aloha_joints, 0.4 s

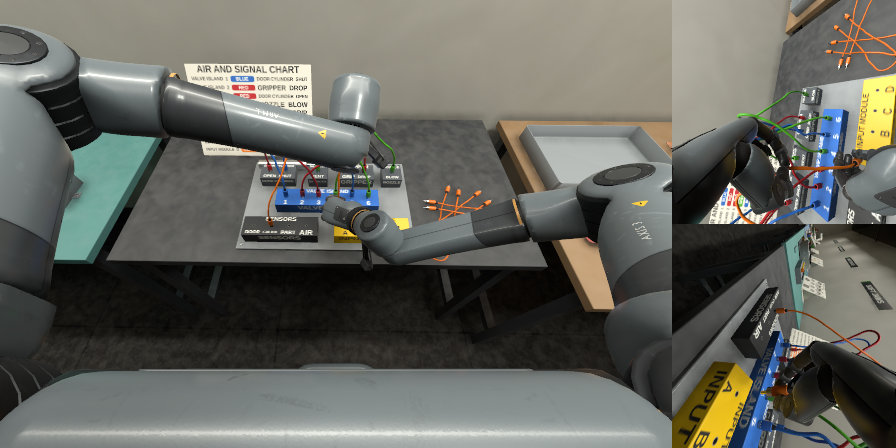R joints 64 48 -108 105 -23 -43 58, 542 -15 124, 70 -17 -69, 29 96 5, 2, tips 17 36 123, 25 60 125, 6 50 122, -13 51 121. L joints 91 40 -94 108 54 -74 55, 575 -3 284, 9 46 -88, -84 51 18, 0, tips 18 -38 108, 24 -52 109, 6 -45 63, -14 -43 56. Torso joints 773. Base. Head 0 57. Camera 120 0 714, 54 0 -84, 0 -100 0
[1.597, 0.700, -1.639, 1.884, 0.950, -1.289, 0.960, 0.00, 0.018, -0.038, 0.108, 0.024, -0.052, 0.109, 0.006, -0.045, 0.063, -0.014, -0.043, 0.056, 1.113, 0.834, -1.881, 1.832, -0.404, -0.748, 1.005, 0.02, 0.017, 0.036, 0.123, 0.025, 0.060, 0.125, 0.006, 0.050, 0.122, -0.013, 0.051, 0.121, 0.773, 0.000, 0.000, 0.000, -0.001, 0.999]

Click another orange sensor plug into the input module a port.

[1.597, 0.700, -1.638, 1.884, 0.950, -1.289, 0.960, 0.01, 0.018, -0.044, 0.105, 0.024, -0.047, 0.106, 0.006, -0.045, 0.063, -0.013, -0.043, 0.056, 1.113, 0.833, -1.881, 1.831, -0.404, -0.748, 1.005, 0.13, 0.016, 0.029, 0.123, 0.025, 0.066, 0.125, 0.006, 0.060, 0.124, -0.014, 0.060, 0.121, 0.773, 0.000, 0.000, 0.000, 0.000, 0.999]
